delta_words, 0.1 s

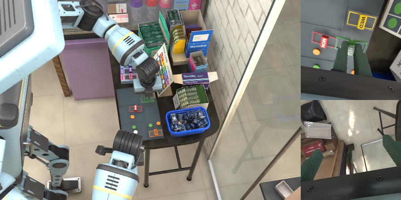R -42 1117 414, 0 100 0, -6 0 100, 110. L 17 1301 812, 1 100 0, 99 -1 15, 12. Base. Camera 2066, 2 85 52, 100 -2 0

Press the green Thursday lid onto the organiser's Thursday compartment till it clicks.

R right 0 L left 15 away 46 tipaway 0 close 4 B500500500
